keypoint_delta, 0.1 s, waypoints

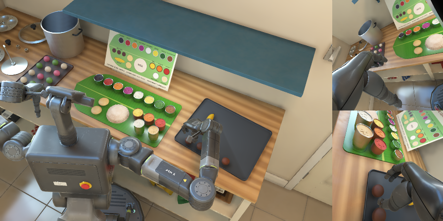R 151 1241 777, -1 100 2, -55 -2 83, 52, tips 15 13 125, 23 80 126, 6 80 126, -10 40 66, -22 39 60. L -490 982 764, 0 100 0, -5 0 -100, 96, tips 15 12 123, 21 -106 124, 4 -106 125, -13 -107 122, -28 -104 102. Base. Camera 1307, 2 80 60, 100 -3 0

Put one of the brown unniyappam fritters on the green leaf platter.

R499500501502500497497500504t500500500i500500500m500500500r500500499l500501500 L500500500500500500500500500 B500500500
